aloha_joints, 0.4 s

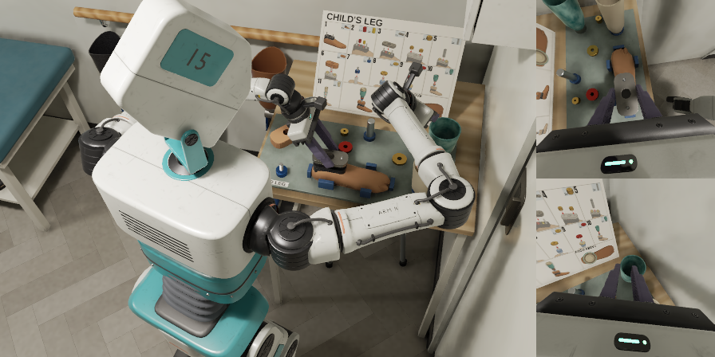R joints 93 51 -92 100 -131 75 75, 644 -315 205, 66 -24 -71, -34 -94 0, 26. L joints 72 13 -76 92 -108 70 1, 468 -117 113, 13 -48 -87, -97 -26 0, 48. Torso joints 376. Base. Camera -400 -527 1285, 49 35 -80, 51 -86 -7
[1.252, 0.219, -1.321, 1.609, -1.888, 1.229, 0.010, 0.37, 1.619, 0.882, -1.607, 1.743, -2.289, 1.314, 1.316, 0.20, 0.376, 0.000, 0.000, 0.000]

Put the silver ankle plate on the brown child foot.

[1.241, 0.220, -1.329, 1.609, -1.898, 1.218, 0.009, 0.47, 1.619, 0.882, -1.607, 1.742, -2.289, 1.314, 1.316, 0.20, 0.376, 0.000, 0.000, 0.000]
